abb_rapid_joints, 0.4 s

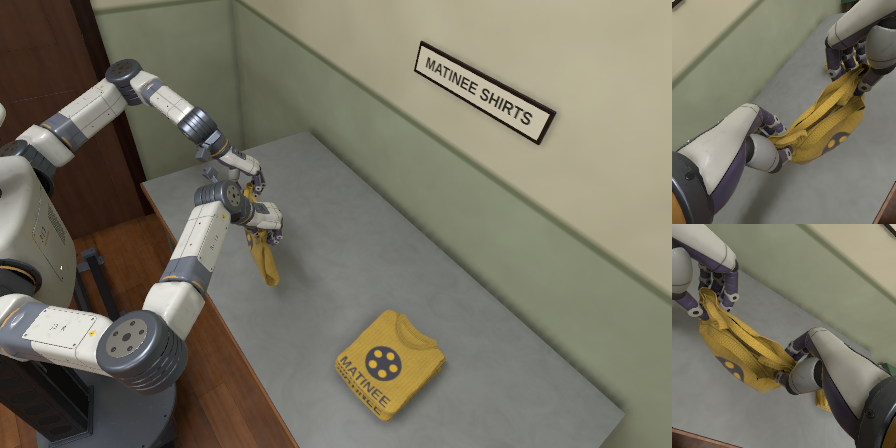R joints 110 40 -97 105 80 -65 60, 577 -88 276, -3 13 -99, 98 21 0, 5, tips 17 38 124, 21 58 126, 4 58 125, -13 52 121, -28 54 109. L joints 110 37 -96 104 79 -65 63, 573 59 276, -3 -14 -99, -98 22 0, 6, tips 15 -40 122, 21 -60 124, 4 -62 124, -13 -58 122, -28 -60 109. Torso joints 655. Base. Camera 441 -780 1026, 31 63 -71, 93 -36 8
T_ROB_R: MoveAbsJ [110.1,40.1,-96.5,104.7,79.7,-64.9,60.0], vmax, fine, tool0;
T_ROB_R: g_MoveTo 4.8;
T_ROB_R: Set_thumb [16.5,37.9,123.9];
T_ROB_R: Set_index [21.5,57.8,125.6];
T_ROB_R: Set_middle [3.6,57.8,125.0];
T_ROB_R: Set_ring [-12.6,52.3,121.1];
T_ROB_R: Set_little [-27.9,54.1,109.4];
T_ROB_L: MoveAbsJ [110.0,36.5,-96.2,104.2,79.2,-65.2,63.2], vmax, fine, tool0;
T_ROB_L: g_MoveTo 6.0;
T_ROB_L: Set_thumb [15.2,-39.7,121.6];
T_ROB_L: Set_index [20.5,-59.8,124.3];
T_ROB_L: Set_middle [3.9,-61.8,123.9];
T_ROB_L: Set_ring [-12.7,-58.5,121.6];
T_ROB_L: Set_little [-27.9,-59.6,108.9];
Set_torso [655.2];
Set_base [0.0,0.0,0.0];

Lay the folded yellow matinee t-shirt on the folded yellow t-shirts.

T_ROB_R: MoveAbsJ [110.0,40.1,-96.5,104.6,79.7,-64.9,59.9], vmax, fine, tool0;
T_ROB_R: g_MoveTo 0.0;
T_ROB_R: Set_thumb [15.3,43.5,122.1];
T_ROB_R: Set_index [21.2,53.5,124.3];
T_ROB_R: Set_middle [3.8,56.7,124.8];
T_ROB_R: Set_ring [-12.6,52.7,121.1];
T_ROB_R: Set_little [-27.8,54.0,109.4];
T_ROB_L: MoveAbsJ [110.0,36.5,-96.2,104.1,79.2,-65.2,63.1], vmax, fine, tool0;
T_ROB_L: g_MoveTo 0.0;
T_ROB_L: Set_thumb [15.9,-44.6,119.8];
T_ROB_L: Set_index [20.3,-54.8,122.7];
T_ROB_L: Set_middle [3.9,-61.4,124.0];
T_ROB_L: Set_ring [-12.7,-58.2,121.5];
Set_base [33.2,-125.1,4.0];
